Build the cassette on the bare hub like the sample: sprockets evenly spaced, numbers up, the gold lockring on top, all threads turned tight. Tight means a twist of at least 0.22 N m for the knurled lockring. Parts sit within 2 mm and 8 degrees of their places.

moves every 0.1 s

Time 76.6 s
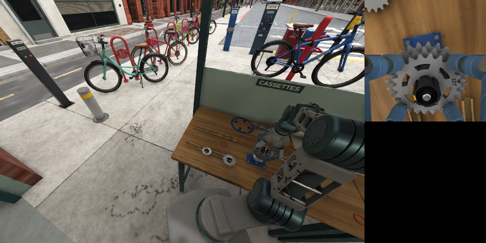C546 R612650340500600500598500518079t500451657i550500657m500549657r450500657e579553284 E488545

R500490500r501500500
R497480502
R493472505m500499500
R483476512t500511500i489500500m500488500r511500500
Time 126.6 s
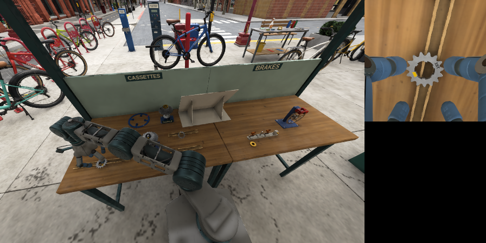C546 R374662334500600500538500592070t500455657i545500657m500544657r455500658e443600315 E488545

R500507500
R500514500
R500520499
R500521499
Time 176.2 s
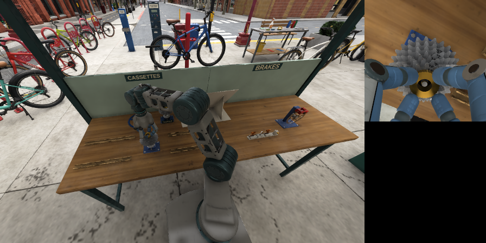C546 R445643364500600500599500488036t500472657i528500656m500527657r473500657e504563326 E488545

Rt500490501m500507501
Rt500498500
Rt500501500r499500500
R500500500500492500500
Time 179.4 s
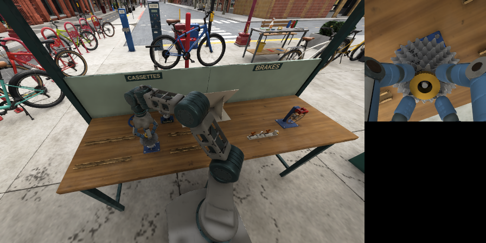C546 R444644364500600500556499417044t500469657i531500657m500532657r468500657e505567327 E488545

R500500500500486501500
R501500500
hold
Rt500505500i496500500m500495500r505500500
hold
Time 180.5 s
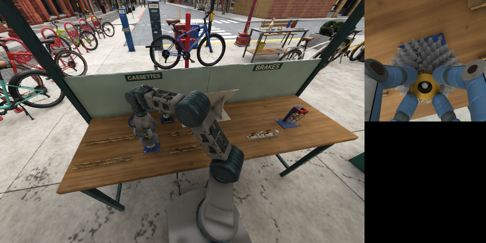C546 R445644364500600500561500421034t500473657i526500657m500527657r473500657e506567327 E488545

R500500500500508500500
R500500500500522500500i494500497m500494498r506500498
R500501500500537499500e499502500
R500502500500549499500m500496499r504500499
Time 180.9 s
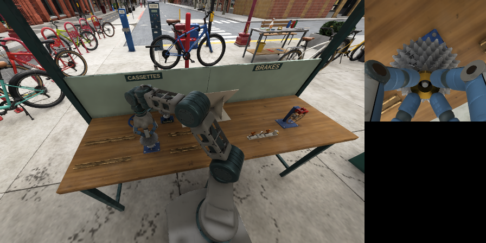C546 R444643364500600500528500404025t500477656i521500655m500522655r478500655e506567327 E488545

R500503500500555500500t500503499i496500499m500496499r504500499
R500503500500557500500i496500499m500495499r505500499
R500503500500557499500t500504499i495500498m500494498r505500498
R500503500500557499500t500504498i494500497m500493497r507500497e499503500
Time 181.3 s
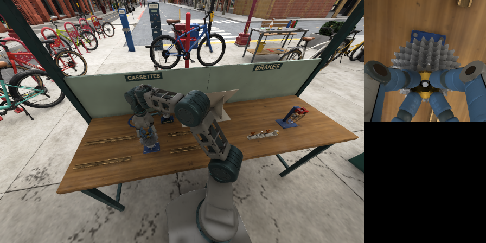C546 R444643364500600500449500414022t500479655i521500655m500520655r480500655e505566327 E488545

R500503500500557500500t500504499i493500497m500492497r508500497
R500503500500557500500t500505498i492500496m500491496r509500496
R500503500500557499500i490500496m500490495r510500495
R500503500500557499500t500506497i489500495m500489494r511500494
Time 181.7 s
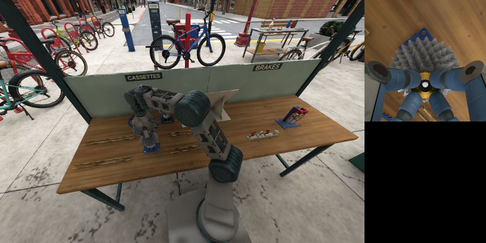C546 R444643364500600501402500478022t500480655i520500655m500520655r480500655e505566327 E488545

R500503500499557500500t500507497i488500494m500488494r512500494
R500503500499557500500i487500493m500486493r513500493
R500503500500557500500t500508496i486500493m500485493r514500493
R500503500500557500500t500509496i485500492m500484492r516500492
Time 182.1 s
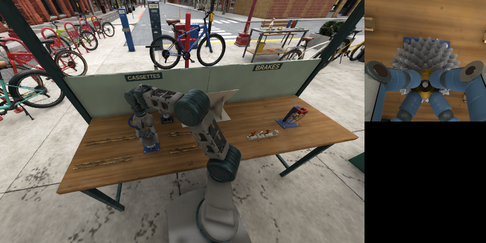C546 R444643364500600500418500557022t500480655i520500655m500520655r480500655e505565327 E488545

R500503500500557500500t500510495i484500491m500483491r517500491e500503501
R500503500500557500500i482500491m500482491r518500491
R500503500500557500500t500511495i481500490m500481490r519500490
R500503500500557500500t500512494i480500489m500480489r520500489
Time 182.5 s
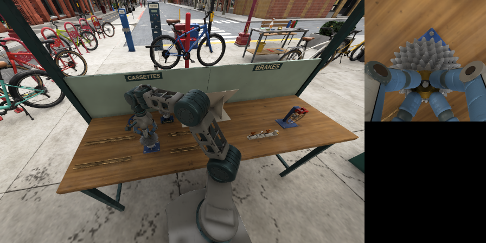C546 R444643364500600500475500597022t500480655i520500655m500520655r480500655e505565327 E488545

R500503500500557500500t500513493i479500488m500479488r521500488
R500503500500558500500i478500487m500478487r522500487
R500503500500552500500
R500503500500541500500
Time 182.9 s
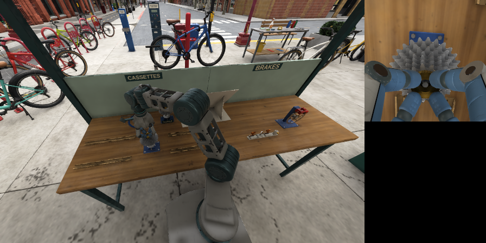C546 R444644364500600500556500583022t500480655i520500655m500520655r480500655e505564327 E488545

R500503500500531500500
R500503500500525500500
R500503500500518500500
hold
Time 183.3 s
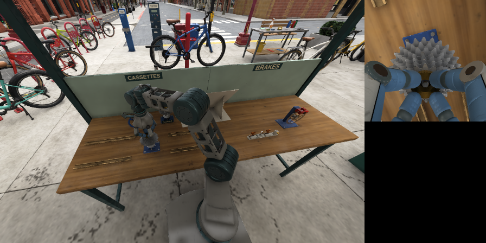C546 R444644364500600500577500563022t500480655i520500655m500520655r480500655e504564326 E488545

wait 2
Rt500512494i481500489m500480489r520500489
Rt500502498i492500496m500492496r508500496
Rt500492501i507500501m500507501r493500501
Rt500488503i512500503m500512503r488500503
R500503500t500487503i514500503m500514503r486500503
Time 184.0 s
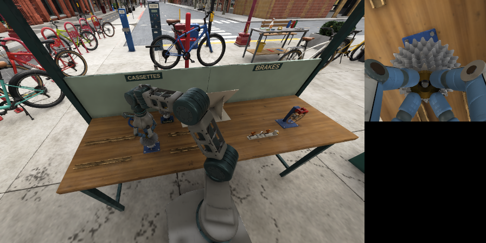C546 R444644364500600500578500563030t500474656i524500655m500523655r477500655e504564326 E488545

Ri513500503m500514503r486500503
Rt500498500i506500501m500507501r494500501
Ri501500500m500501500r499500500
R500496500501501502500t500489500i511500500m500511500r489500500
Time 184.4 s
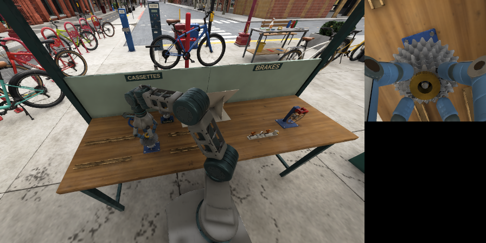C546 R445644364500600500579500562049t500467657i535500658m500535658r465500658e504564326 E488545

R501489500503502507500t500479500i520500500m500520500r480500500
R505479496506504512500
R509470492509505517500
R512465487510505520500t500496500
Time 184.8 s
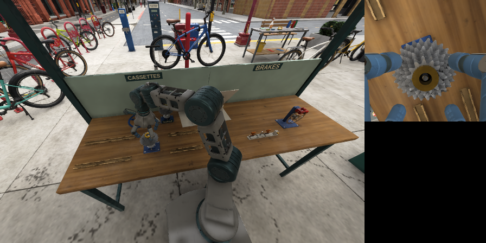C546 R446636362484598509581508558087t500447657i553500658m500553658r447500658e517558320 E488545

R514464485509505521500
R515465485509505521500
R515465485509505521500
R513469486508505521500
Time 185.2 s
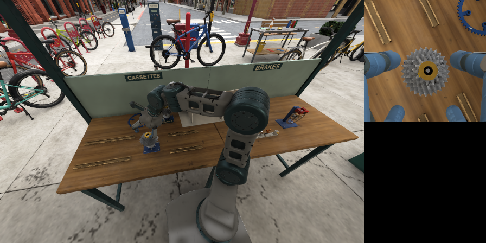C546 R451621357457587525580525554090t500446657i554500658m500555658r446500658e542552307 E488545

R511476488507505521500
R508483491506504519500
R506487494505502514500
R504492497503501508500
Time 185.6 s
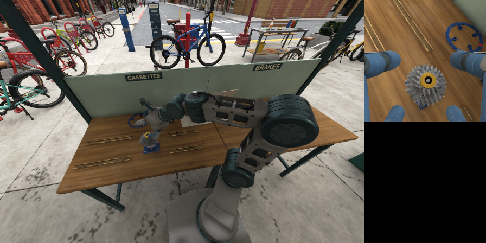C546 R454613353438571534575540553090t500446657i554500658m500555658r446500658e558552298 E488545

R501497499
hold
hold
R500500500
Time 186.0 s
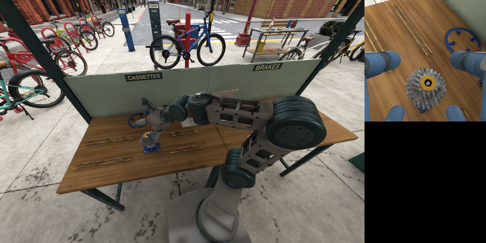C546 R454611353435567536574542553090t500446657i554500658m500555658r446500658e559552297 E488545

hold
hold
hold
hold
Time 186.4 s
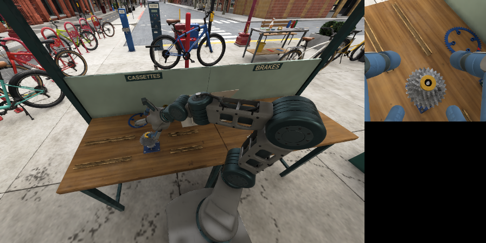C546 R454611353436568536574542553090t500446657i554500658m500555658r446500658e559552297 E488545

hold
hold
hold
hold
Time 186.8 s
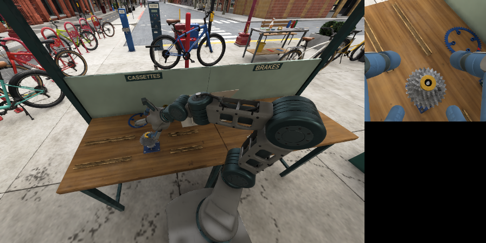C546 R454611353436568536574542553090t500446657i554500658m500555658r446500658e559552297 E488545

done
